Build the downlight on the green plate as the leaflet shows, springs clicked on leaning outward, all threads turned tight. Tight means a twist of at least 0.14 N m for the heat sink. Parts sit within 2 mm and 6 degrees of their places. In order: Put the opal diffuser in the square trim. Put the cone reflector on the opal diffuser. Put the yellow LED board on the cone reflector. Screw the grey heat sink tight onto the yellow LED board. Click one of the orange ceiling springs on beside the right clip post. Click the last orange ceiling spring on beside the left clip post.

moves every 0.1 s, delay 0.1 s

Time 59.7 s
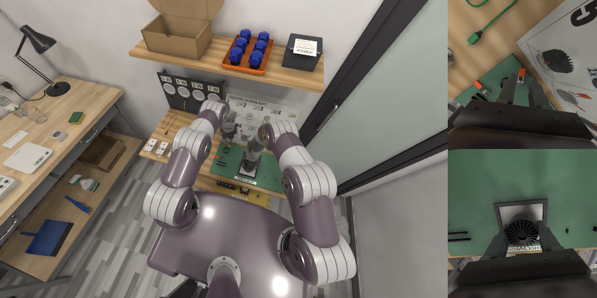C560 R531726344500600499595500469059e536604315 L501721389501600501590499543029e485612344

R500500499500554501500
R500500499500555500500
R500500499500555500500
R501500499501554501500
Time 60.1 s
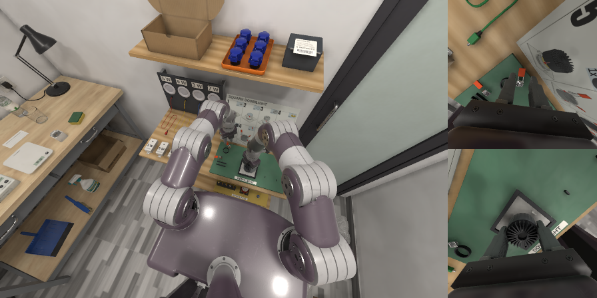C560 R531726344500600499541499409059e536604315 L501721389501600501590499543029e485612344

R501500499501554501500
R500500499500555500500
R500500499500554500500
R500500499501554501500
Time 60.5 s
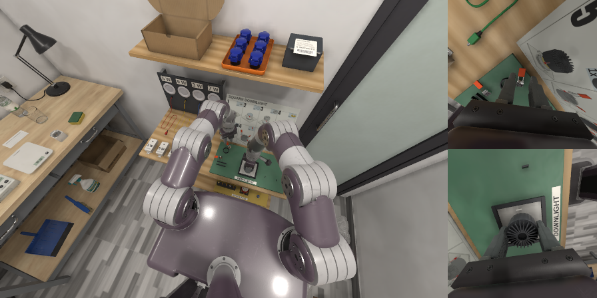C560 R531726344500600499460499408059e536604315 L501721389501600501590499543029e485612344

R500500498501554500500
R500500498500554500500
R500500498500555501500
R500500498500555501500
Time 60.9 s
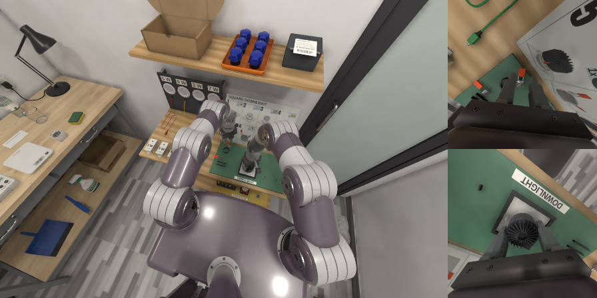C560 R531726344500600499405500468059e536604314 L501721389501600501590499543029e485612344

R500500498500554500500
R500500499500554500500
R500500499500554501500
R500500499500554500500
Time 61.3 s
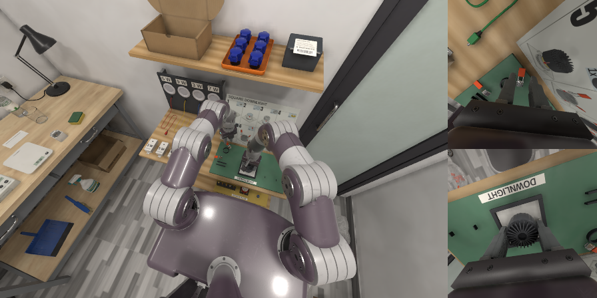C560 R531726344500600499413500549059e536604314 L501721389501600501590499543029e485612344

R500500499500554500500
R500500499500555501500
R500500499500555501500
R500500499500554500500
